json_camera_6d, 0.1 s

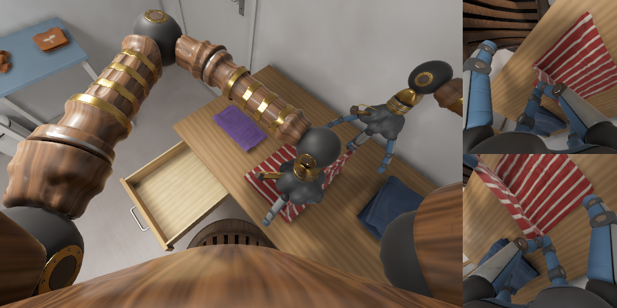R 447 -26 722, -22 60 76, 73 -42 54, 0, tips 0 -1 176, 115 0 177, 11 6 182, -116 0 177. L 194 137 624, 9 53 84, -64 -62 46, 0, tips 0 5 179, 116 0 177, -4 -7 183, -116 0 177. Base. Head 0 63. Camera 1592, 0 -45 -89
{"right": {"position": [0.447, -0.026, 0.722], "rotation": [-0.646, -0.680, 0.347, 0.729, -0.416, 0.543], "gripper": 0.000, "thumb": [0.000, -0.001, 0.176], "index": [0.115, 0.000, 0.177], "middle": [0.011, 0.006, 0.182], "ring": [-0.116, 0.000, 0.177]}, "left": {"position": [0.194, 0.137, 0.624], "rotation": [-0.762, 0.580, -0.289, -0.642, -0.617, 0.456], "gripper": 0.000, "thumb": [0.000, 0.005, 0.179], "index": [0.116, 0.000, 0.177], "middle": [-0.004, -0.007, 0.183], "ring": [-0.116, 0.000, 0.177]}, "base": [0.000, 0.000, 0.000], "head": [0.002, 1.100]}

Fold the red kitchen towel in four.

{"right": {"position": [0.439, -0.030, 0.738], "rotation": [-0.647, -0.680, 0.344, 0.728, -0.416, 0.545], "gripper": 0.000, "thumb": [0.000, 0.030, 0.150], "index": [0.116, 0.000, 0.177], "middle": [0.000, -0.052, 0.130], "ring": [-0.116, 0.000, 0.177]}, "left": {"position": [0.184, 0.134, 0.643], "rotation": [-0.762, 0.580, -0.288, -0.640, -0.603, 0.476], "gripper": 0.000, "thumb": [0.000, -0.032, 0.149], "index": [0.116, 0.000, 0.177], "middle": [0.000, 0.051, 0.131], "ring": [-0.116, 0.000, 0.177]}, "base": [0.000, 0.000, 0.000], "head": [0.004, 1.099]}
